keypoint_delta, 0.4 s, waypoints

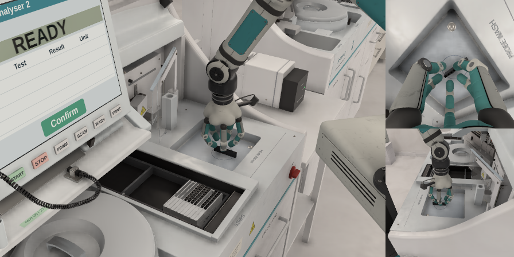R 115 748 1161, 7 99 12, -56 14 -81, 34, tips 0 -25 147, 24 -8 147, 14 20 147, -14 20 146, -24 -8 146. Camera 792, 2 52 85, 100 -4 0

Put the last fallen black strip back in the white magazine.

R491488518514508458468498498t500500500i500500500m500500500r500500500l500500500
